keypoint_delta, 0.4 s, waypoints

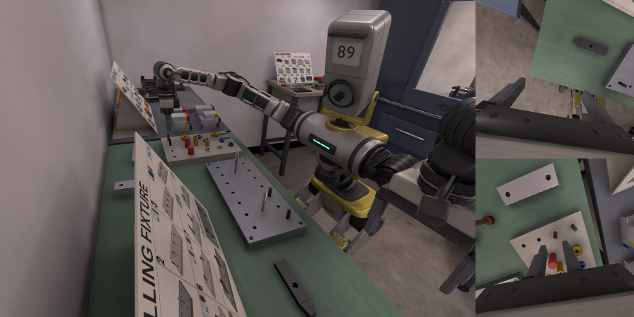R -249 365 858, 0 100 0, -22 0 97, 30. L 284 294 245, 0 100 0, -47 0 88, 110. Base. Camera 449, 3 50 87, 100 -6 0

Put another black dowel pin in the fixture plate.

R497526502498501501498500501 L500500500 B500500500
